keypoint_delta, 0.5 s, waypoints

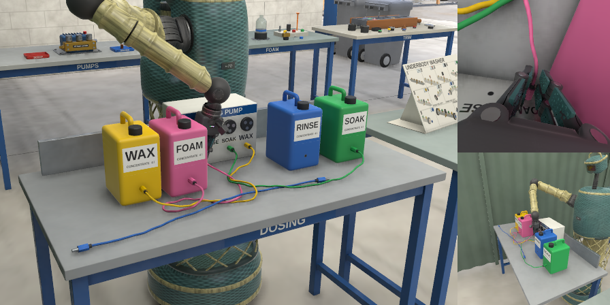R -90 657 1713, -25 97 2, -85 -21 -49, 16. Base. Camera 719, 0 35 94, 100 -1 0

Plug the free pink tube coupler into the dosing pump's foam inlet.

R500500499511503507489498494 B500500500
